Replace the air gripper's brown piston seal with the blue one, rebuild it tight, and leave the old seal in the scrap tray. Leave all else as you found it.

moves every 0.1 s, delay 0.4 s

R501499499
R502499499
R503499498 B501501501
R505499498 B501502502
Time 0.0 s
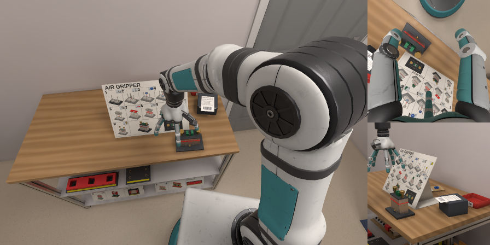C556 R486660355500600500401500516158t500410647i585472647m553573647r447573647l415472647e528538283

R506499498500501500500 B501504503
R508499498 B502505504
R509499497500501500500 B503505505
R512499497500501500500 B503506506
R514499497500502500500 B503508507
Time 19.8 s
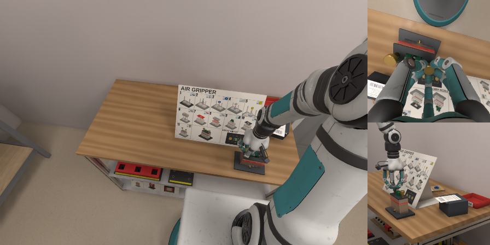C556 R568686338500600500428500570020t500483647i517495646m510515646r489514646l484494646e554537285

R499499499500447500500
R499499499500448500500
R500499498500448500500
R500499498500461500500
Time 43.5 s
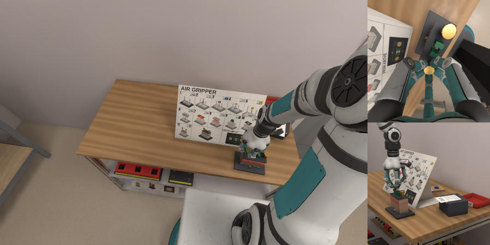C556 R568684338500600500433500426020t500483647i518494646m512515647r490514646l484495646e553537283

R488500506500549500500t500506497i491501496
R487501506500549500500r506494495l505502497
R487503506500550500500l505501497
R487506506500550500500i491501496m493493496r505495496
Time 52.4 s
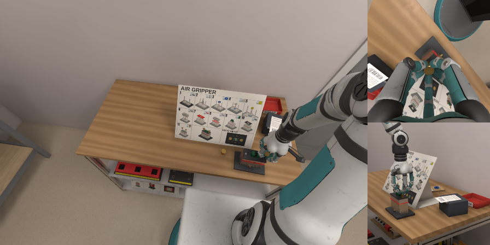C556 R589686334500600500403500522020t500483646i516494647m511515646r489515646l483494646e562538284

R500498499500482500500
hold
hold
hold
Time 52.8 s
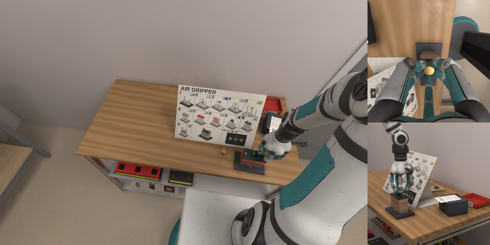C556 R589686334500600500416500446020t500484646i516494647m511515646r489515646l483495646e562539284

Ri478508485r512481487
R499498499
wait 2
R499497499t500511494i484506490m491487491r508486492l515507491
R499497499500502501500t500503499i495502498m497496498r502496498l504502498
R499498499501503501500t500499500i501500500m500501500r500501500l499500500
R499498499501505500500
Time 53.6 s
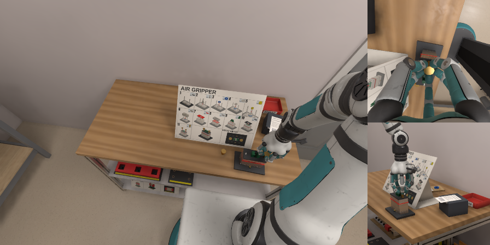C556 R589686334500600500418500443020t500484646i516494647m511515646r489515646l483495646e562538284

R499498499500513500500t500499499i500500499m500500499r499500499
R499499499500524500500i500500499m500500499r499500499l499500499
R500499499500537500500t500498499i502500499m502503500r497502500l497499500
R500499498500547500500t500495500i505500499m503505500r497504500l495498500
R500499499500552500500t500494499r498503500
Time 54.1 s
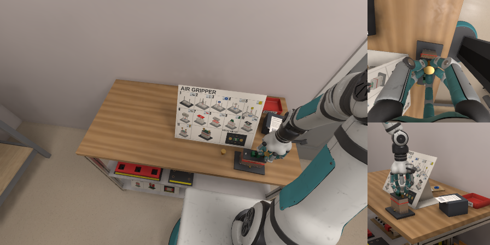C556 R589686334500600500416500446024t500481647i519493648m513517647r489517647l482494647e562538284

R500499499500553500500t500497500i503500499m501502500r499501500l498499500
R500500499500552500500m499500500
R500500499500552500500i499500500m499498500
R500499499500552500500
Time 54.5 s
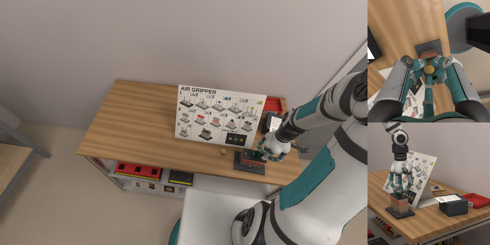C556 R589685334500600500400500494029t500479646i521492647m514519646r487518646l480494646e562538284

R501499499500552500500
R501499499500552500500
R500499499500552500500
R500499499500552500500
